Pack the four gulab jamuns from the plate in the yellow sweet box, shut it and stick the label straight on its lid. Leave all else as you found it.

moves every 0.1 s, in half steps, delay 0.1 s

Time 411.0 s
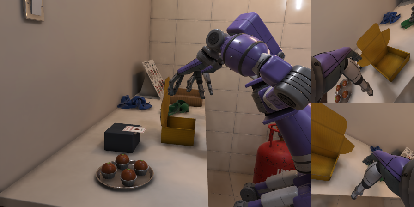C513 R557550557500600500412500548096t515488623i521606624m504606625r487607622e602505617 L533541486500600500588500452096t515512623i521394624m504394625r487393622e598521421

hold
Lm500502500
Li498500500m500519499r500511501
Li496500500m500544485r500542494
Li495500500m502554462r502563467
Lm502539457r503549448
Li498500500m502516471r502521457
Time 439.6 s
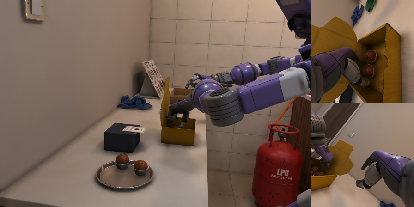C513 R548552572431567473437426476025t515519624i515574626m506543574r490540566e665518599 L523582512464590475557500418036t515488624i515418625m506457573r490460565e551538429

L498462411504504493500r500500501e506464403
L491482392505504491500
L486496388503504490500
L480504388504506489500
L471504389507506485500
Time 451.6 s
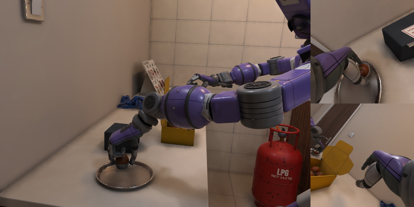C513 R548552572431567473438426475025t515519624i515574626m506543574r490540566e665518599 L478589442500600508600500500029t515484625i514423626m506457574r490460566e561527392

Lt501495499i501505499
L500496500m500500497r500500497
L502478501503502499500m500500497r500499498
L506458502503504499500r500499498e502476488
L524448516500512500500
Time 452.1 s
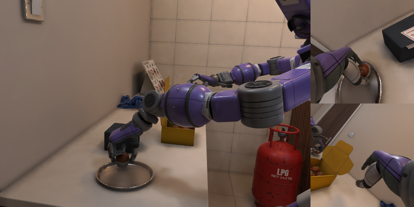C513 R548552572431567473437426476025t515519624i515574626m506543574r490540566e665518599 L478586442500600509600500499028t515484624i515424625m506457569r490459562e561527391

L547452536500524500500
L569466552500532500500
L581480560501536498500
L588486567501538498500
L591484570500538500500
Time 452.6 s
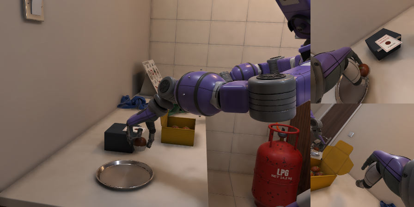C513 R548552572431567473437426476025t515519624i515574626m506543574r490540566e665518599 L494577453502600509597500475028t515483624i515424625m506457568r490459561e564522386

L588482567500536500500
L587478568501536498500
L583472574501538498500e491492510
L576470577501536498500
L569470584501536498500
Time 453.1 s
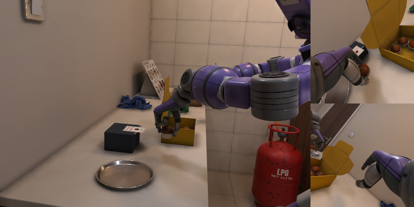C513 R548552572431567473438426475025t515519624i515574626m506543574r490540566e665518599 L516571471504600507583500445028t515483624i515424625m506457568r490459561e565521385

L565476591503536499500
L556486594502534501500
L547496600500534500500
L541506600500532500500e462516578
L535512593501528498500e468514574
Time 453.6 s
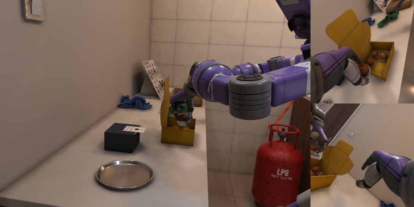C513 R548552572431567473437426475025t515519624i515574626m506543574r490540566e665518599 L531567496507600506562500421028t515483624i515424625m506457568r490459561e557524397

L525514571501522498500e478514560
L519512550502516501500e486512544
L509508524502508501500
L504504508
hold
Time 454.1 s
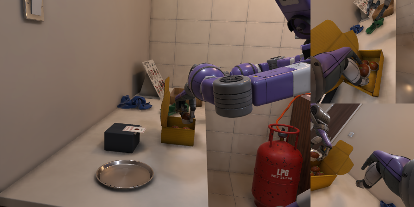C513 R548552572431567473437426476025t515519624i515574626m506543574r490540566e665518599 L536570510508600505549500413028t515483624i515424625m506457568r490459561e551527411

hold
L497518501
L497538501499500502500
L499556502
L499562502
L500560500
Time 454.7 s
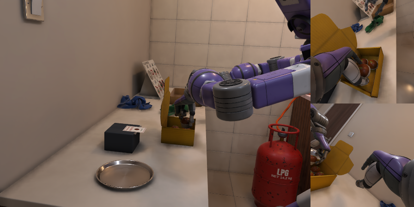C513 R548552572431567473437426476025t515519624i515574626m506543574r490540566e665518599 L536577510507600505549500413028t515483624i515424625m506457568r490459561e552530411

L499548497
L499536497
L500526500t501496500i500504500
L502516501498500499500t500499500i500501500
L499508502t500501500i500499500
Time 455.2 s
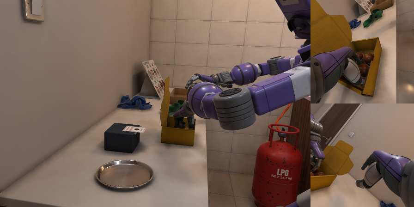C513 R548552572431567473437426475025t515519624i515574626m506543574r490540566e665518599 L536589510507600505549500413028t515483624i515424625m506457568r490459561e554535412

Lt500501500i500499500
Lt500502500i500498500
Lt500502500i500498500
hold
Li500499500m500500503r500501503
R500500500498500499500 Li500499500m500500504r500501504
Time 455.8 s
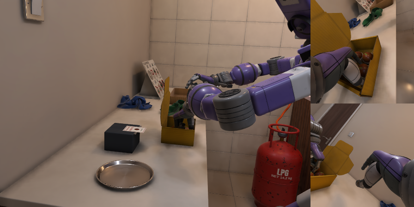C513 R548552572431567473437426475025t515519624i515574626m506543574r490540566e665518599 L536590510508600504549500413032t515486624i515421625m506457569r490459561e554536412

R499496497492502499500 Li500499500m500500504
R497494497482504496500 Lm500500503r500500502
R497492497471504493500
R495488496463506490500 Lr500500501
R494484494454508487500
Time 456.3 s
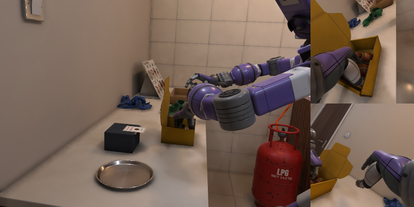C513 R547551571433565464434426488025t515519624i515574626m506543574r490540566e665518599 L536590510508600504549500413033t515487624i515420625m506457574r490460565e554536412

R492482493444510484500
R491480495435510481500e494496500
R490476497427512480500e494496500
R487474500416514479500
R487476502411514477500
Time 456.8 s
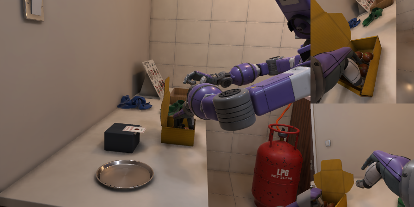C513 R545545569437547438424444534025t515519624i515574626m506543574r490540566e664518599 L536590510508600504549500413033t515487624i515420625m506457574r490460566e554536412

R485474508403512475500
R484476511395514474500e490500499
R482478517391514473500
R481486521383514470500
R481494525379516471500e490506499
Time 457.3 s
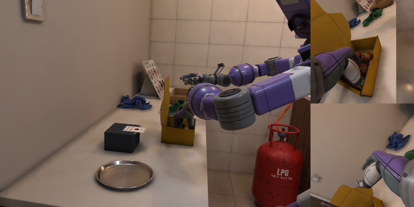C513 R541536571434494425425514565025t515519624i515574626m506543574r490540566e662519598 L536590510508600504549500413033t515487624i515420625m506457574r490460566e554535412

R482500528375516470500e492504499
R482508528373516469500e490504499
R485518527369516470500e488504498
R486530523367518469500
R488536517366518467500
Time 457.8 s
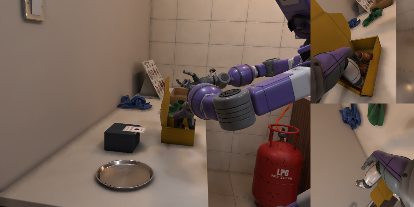C513 R536537580417451473447584511025t515519624i515574626m506543574r490540566e660520598 L536590510508600504549500413033t515487624i515420625m506457574r490460566e554536412

R491538508366516467500
R494536498365516468500
R496532488362516465500
R497520478366514467500
R495504471368512467500
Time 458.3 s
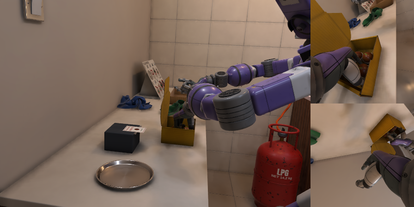C513 R533547582407486533465552422025t515519624i515574626m506543574r490540566e657521598 L536590510508600504549500413033t515487624i515420625m506457574r490460566e554536412

R497490465375508470500
R497474463387504473500
R498464461392502477500
R499454464400500478500e494490500
R500446468408498480500e494488500
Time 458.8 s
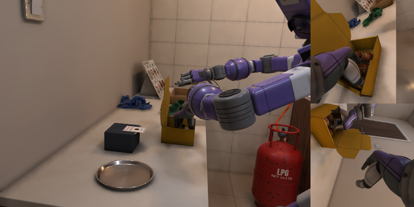C513 R533544572413544520462464415025t515519624i515574626m506543574r490540566e655516598 L536590510508600504549500413033t515487624i515420625m506457574r490460566e554536412

R501444471418496481500e494484500
R502442473425496484500
R503442478433494486500
R501446484440494489500
R502452488450494492500
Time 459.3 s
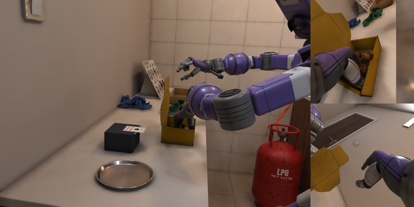C513 R534530564421558481456424453025t515519624i515574626m506543574r490540566e654512598 L536590510508600504549500413033t515487624i515420625m506457574r490460566e554536412

R501460490460494493500
R502470492470496494500
R502480494480496496500
R501488498490498499500
R500496500
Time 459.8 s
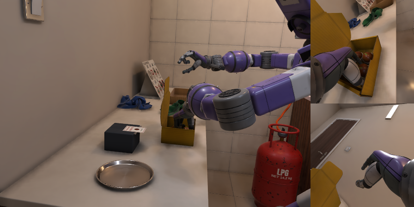C513 R534521561425553461453415475025t515519624i515574626m506543574r490540566e653510598 L536590510508600504549500413033t515487624i515420625m506457574r490460566e554536412

hold
hold
R489498484 L501478498
R474498464 L501454498t500497500i500503500
R460496441 L497432497501498503500t500495500i500505500e492466493
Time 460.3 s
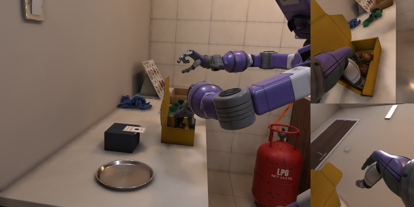C513 R533521559425553461453415475025t515519624i515574626m506543574r490540566e652511598 L536587510507600504550500413033t515486624i515420625m506457574r490460566e554535412

R450494427 L494424492503496503500t500495500e494462487
R445494417 L485432476507486511500t500495500i501505500
R441496416 L478452459511478516500t501483497i502517497m500500498r500500498
R442494414 L472468444514474521500t500497500i500503500m500499500r500500501
R442496414 L472476438513474523500t499504501i499495501m500500501r500500501
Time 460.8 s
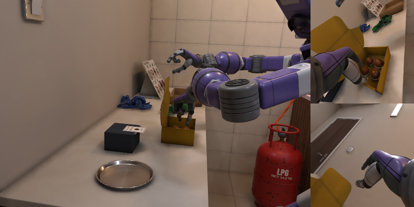C513 R519519539425553461453415475025t515519624i515574626m506543574r490540566e637517592 L532571504497599511559510420012t516473623i516435624m506457573r490460565e554528406

R445500419 L472480432513474523500
R450502427 L472482430514474521500
R460506441 L472482426516472522500
R474506458 L471480427516472522500
R486504479 L465474434513472523500
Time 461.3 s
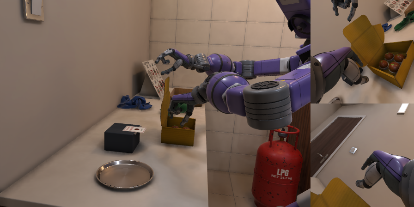C513 R507520520425553461453415475025t515519624i515574626m506543574r490540566e619524581 L524565486474594520572533439024t515480625i515426626m506457574r490460566e564526388

R496500494 L455468445513472523500
L440468472514474521500e504496495
L425470497514474521500
L420474518514474521500
L423480530512474521500
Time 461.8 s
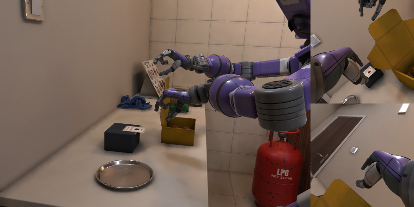C513 R506520518425553461453415475025t515519624i515574626m506543574r490540566e617525579 L508557478450584522575554463024t515480625i515426626m506457574r490460566e568525383

L440486529509480518500
L459492522506486513500
L477496512
hold
L499500502
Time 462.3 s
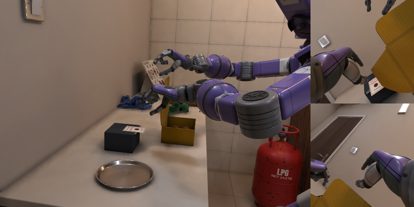C513 R506520519425553461453415475025t515519624i515574626m506543574r490540566e617525579 L496554483439577520573564476024t515480625i515426626m506457574r490460566e562533394

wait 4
R508508501
R518514502498500499500
R523514499
R521508499
R522508497
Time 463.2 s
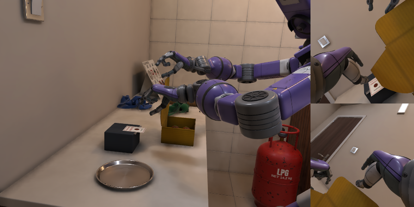C513 R509522519425553460453415476025t515519624i515574626m506543574r490540566e620529580 L496554483439576520573564476024t515480625i515426626m506457574r490460566e562533394

R522508497
R525508495
R527510494t501498500
R530512493
R532518494t501496501
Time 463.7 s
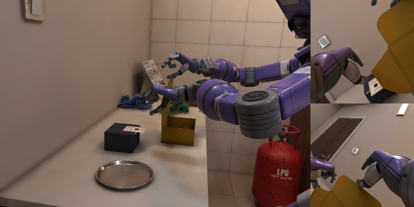C513 R515524518425553460453415476022t514522624i515574626m506543574r490540566e624533581 L496554483439576520573564476024t515480625i515426626m506457574r490460566e562533394

R532528493t501494501
R532538492
R530550491t501490501 L498500499
R528556492t501489501
R527556494t500492501
